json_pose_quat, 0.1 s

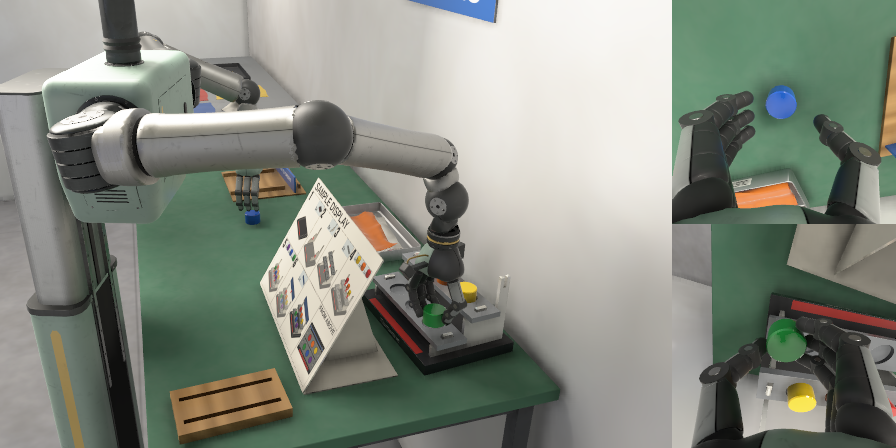R 637 -102 944, 0 0 -100, -64 76 0, 40, tips 0 -27 144, 23 22 145, 0 31 147, -23 20 145. L 178 553 891, 0 0 -100, 8 100 0, 70, tips 0 45 145, 23 -42 147, 0 -43 147, -23 -43 146. Base. Camera 466 -1142 1617, -2 90 -43, 100 3 1
{"right": {"position": [0.637, -0.102, 0.944], "rotation": [0.003, 0.343, -0.939, 0.001], "gripper": 0.040, "thumb": [0.000, -0.027, 0.144], "index": [0.023, 0.022, 0.145], "middle": [0.000, 0.031, 0.147], "ring": [-0.023, 0.020, 0.145]}, "left": {"position": [0.178, 0.553, 0.891], "rotation": [0.002, 0.041, 0.999, 0.001], "gripper": 0.070, "thumb": [0.000, 0.045, 0.145], "index": [0.023, -0.042, 0.147], "middle": [0.000, -0.043, 0.147], "ring": [-0.023, -0.043, 0.146]}, "base": [0.000, 0.000, 0.000]}

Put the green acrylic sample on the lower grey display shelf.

{"right": {"position": [0.628, -0.057, 0.944], "rotation": [0.002, 0.343, -0.939, 0.001], "gripper": 0.025, "thumb": [0.000, -0.016, 0.141], "index": [0.023, 0.019, 0.145], "middle": [0.000, 0.017, 0.144]}, "left": {"index": [0.023, -0.043, 0.147]}}
